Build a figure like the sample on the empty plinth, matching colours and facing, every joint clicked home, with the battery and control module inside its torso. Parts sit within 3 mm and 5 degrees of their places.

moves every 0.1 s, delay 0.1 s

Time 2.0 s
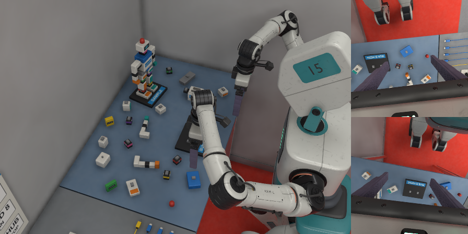C549 R567788524500600500471500404128e612734583 L525788462500600500472500404128e540734390

hold
R500498500 L500498500
R500492500e500492500 L500492500e500492500
R500484500e500483500 L500484500e500483500
R500478500e500479500 L500478500e500479500
R500475500e500478499 L500474500e501478501
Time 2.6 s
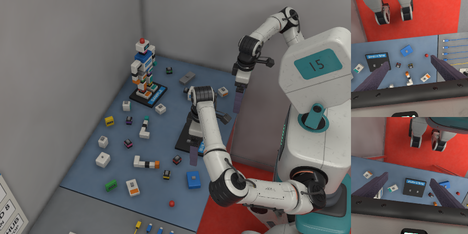C549 R567783524500600500471500404128e612731583 L525783462500600500472500404128e540730390

R500477500e500479499 L500476500e501479501
R500480500e500481500 L500480500e500481500
R500482500e500481500 L500483500e499482500
R500481500e500480500 L500482500e500481500
R500480500e500481500 L500481500e500480500
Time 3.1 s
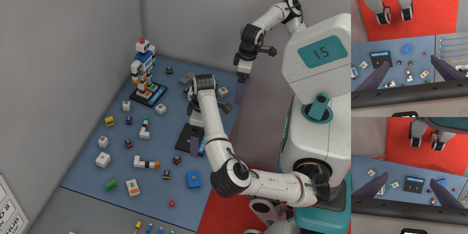C549 R567771524500600500471500404128e612719583 L525771462500600500472500404128e540718390

R500481500e500481500 L500480500e500480500
R500482500e500481500 L500481500e500481500
R500485500e500482501 L500485500e499482499
R500491500e500487501 L500492500e499487499
R500498500 L500498500
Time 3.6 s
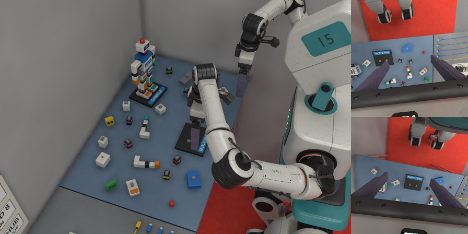C549 R567761524500600500471500404128e612709583 L525761462500600500472500404128e540708390

hold
hold
hold
hold
B501500504
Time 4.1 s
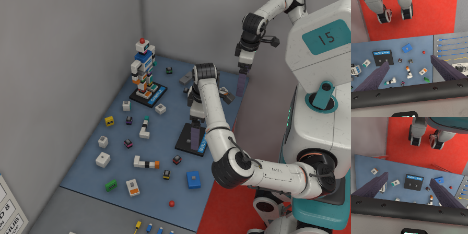C549 R567761524500600500471500404128e612707583 L525761462500600500472500404128e540706390

B505500513
B510500525
B515501537
L499501499 B519501548
R499500499 B522501557
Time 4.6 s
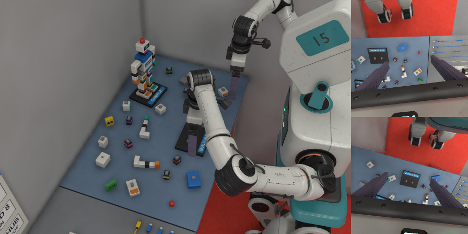C549 R557761519500600500480500402128e600707582 L520761454500600500480500402128e542706384

L500500499 B525501565
B527502570
R499500499 B528502574
L500500499 B528502575
B528502573
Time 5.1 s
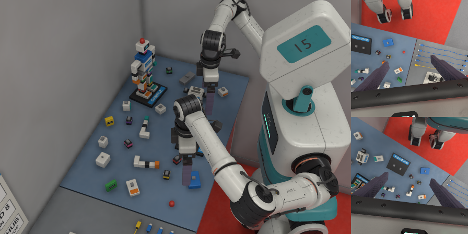C549 R529761499500600500507500400128e556707572 L512761426500600500507500400128e550707365

B527502570
B525501565
B522501557
B518501548
B514501538
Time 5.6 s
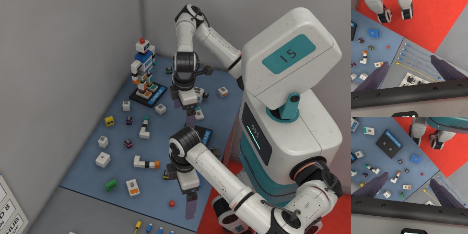C549 R509761474500600500531500405128e515707550 L510761398500600500531500405128e563707349

R501500501 L500499501 B510500526
B505500514
R500499502 B502500502
L500500501 B500500491
B501500482
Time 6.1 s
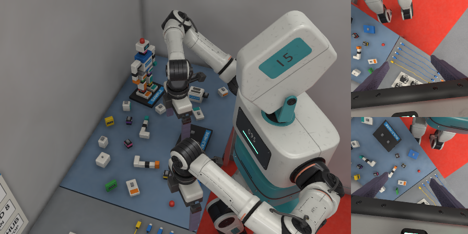C549 R505761467500600500537500407128e504707540 L511761392500600500537500407128e568707344

B502500474
R500501501 B502500466
L500500501 B503500458
B503500450
B503500443
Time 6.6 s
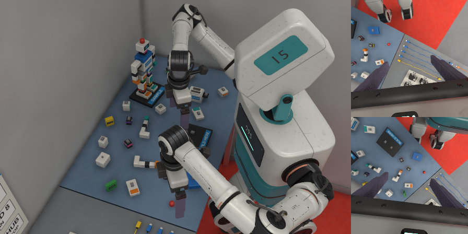C549 R507761479500600500525500403128e513707551 L502761403500600500525500403128e555707348

B504500437
B505500433
L499500501 B505499428
B504499424
B504500422
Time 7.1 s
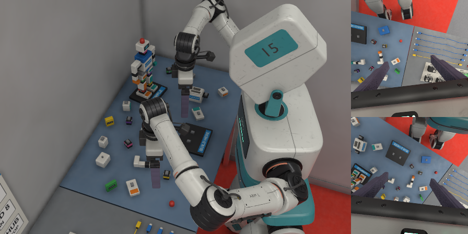C549 R512761501500600500499500400128e536707568 L488761430500600500499500400128e526706362

R501499501 B505500421
B505500421
B505499421
B504499422
R500500500 B504500425
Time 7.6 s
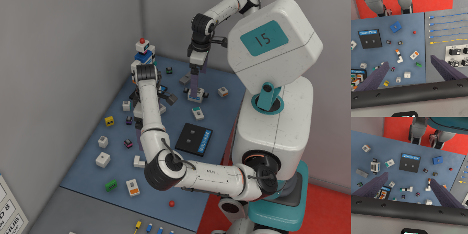C549 R527761525500600500469500405128e570708582 L482761464500600500469500405128e498706388

B504500429
B504500434
B504500439
B504500445
L500500499 B503500452
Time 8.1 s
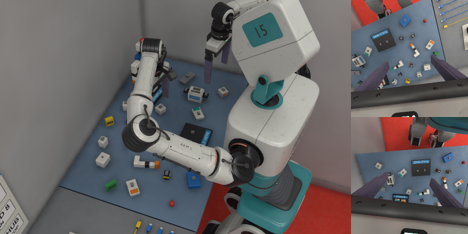C549 R544761540500600500445500416128e602708584 L486761493500600500446500416128e481706417

B502500460
R500500499 B502500468
B502500476
R499500500 L499500499 B501500485
R499500500 B500500493
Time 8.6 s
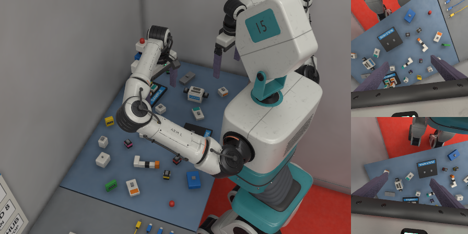C549 R554761546500600500435500424128e618707582 L490761507500600500435500424128e475706434

hold
hold
hold
hold
hold
L496510491499495499462
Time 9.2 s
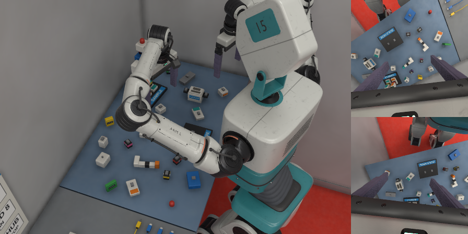C549 R555761546500600500435500424128e620707582 L490761507500600500435500424128e474706435

L491521482499490498500
L486531476499486498500
L484537472498483497500
L484540470498483497500
L484541470498483497500e493519468
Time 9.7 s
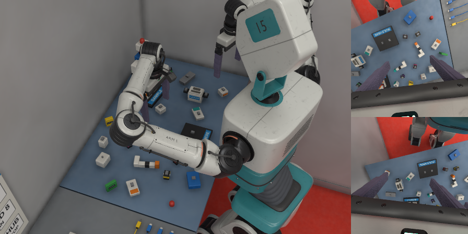C549 R555761546500600500435500424128e620707581 L485774497504600498452500413112e470713425

L483541470498483497500e495519468
L483541471499483497500e496522468
L483541471499483497500e498522469
L482541471499483497500
L481541472499483497500
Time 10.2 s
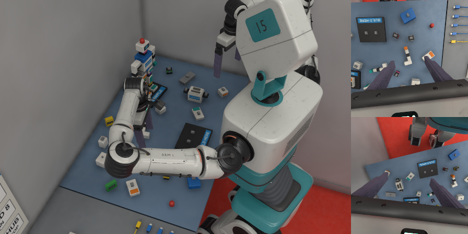C549 R555761546500600500435500424128e620707582 L476797481510599498483500402090e467725407

L481541473500482497500
L480541474500482497500
L480540474500483497500
L481539476501484497500
L483537479501484497500
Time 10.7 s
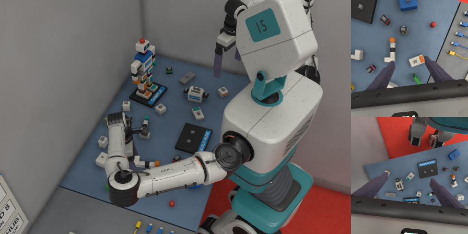C549 R555761546500600500435500424128e620707582 L465820465517598503517500401090e470737392

L487530485500488498500e503507493
L492522491500493500500e501502498
L496511497500497501500e501503497
L499503499500499500500e500501500
hold
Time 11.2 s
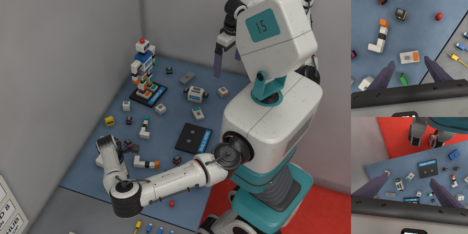C549 R555761546500600500435500424128e620707581 L459834458519598507535500406090e471742388

hold
L502509501
L504518502500500501500
L505521502
L504520502
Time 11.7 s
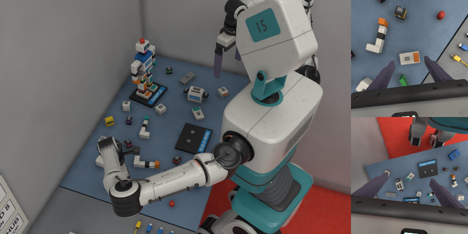C549 R555761546500600500435500424128e620707582 L460838459519598507535500406090e471743389

L503516501
L502511501
L501506500
hold
L500500500
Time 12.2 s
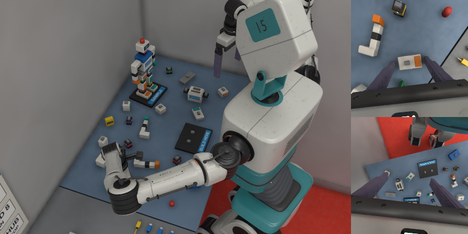C549 R555761546500600500435500424128e620707582 L462846459519598507535500406090e469745391

hold
R500500500500500500462 L500500500501500500460
L500500500501500500460
L500500500500500500460
hold
L500500500500500500460
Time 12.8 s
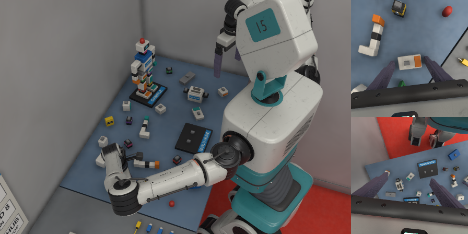C549 R555761546500600500435500424120e620707582 L462846459519598508535501406082e470745391

L500500500500500500490
R499501500500501500500 L500498500500500500490
R497508503500508500500 L501488501500499500490
R494516505500515500500 L503477503500496500500
R494521506500518500500 L512472511500492500500
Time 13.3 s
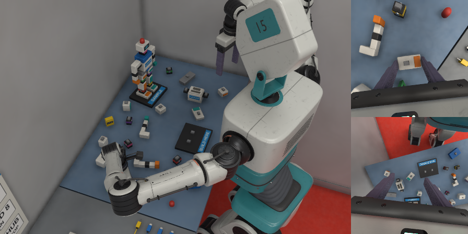C549 R554763547500600500431500428090e619708582 L462844459519598508536501407068e470744390

R494522507500518500500 L522474519500489499500
R494521507500518500500 L531481527499487499500e495491512
R493522507500518500500 L537487533499485500500e492490519
R493523507500518501500e498503501 L540492536500485500500e491492526
R493522506500518501500 L540496536501485499500e490493531
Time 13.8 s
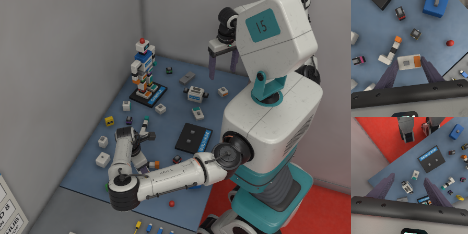C549 R550775550500600500410500456090e617711583 L475832471516598511555500417068e469740393

R493521506500518500500 L540498537501485499500e490495537
R493523507500518500500 L540501537500485499500e491498543
R493523506500518501500 L539502538501485499500e494498548
R493522505500518501500 L539503538501485500500
R493522505500518500500 L538504538501485500500
